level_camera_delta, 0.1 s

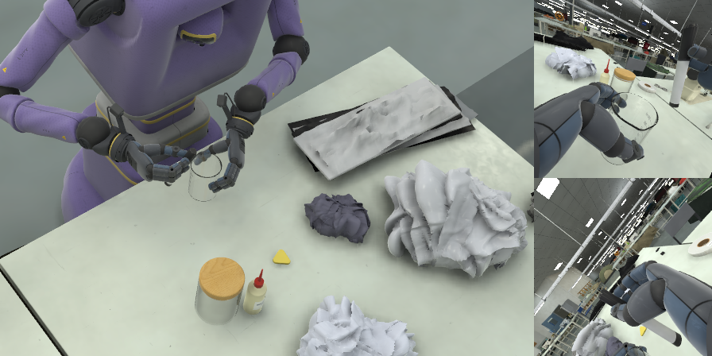R 10 1271 1021, 98 -4 17, 17 3 -99, 11, tips 17 26 106, 26 53 107, 7 53 107. L 70 1397 1092, -73 53 -44, -51 0 86, 65, tips 17 -1 106, 26 -81 107, 7 -81 107. Camera 1527, 12 78 61, 99 -15 0

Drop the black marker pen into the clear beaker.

R521482526499490485489t500512497i500491497m500496498 L500500500500500500485t501483501i500512500m500507500
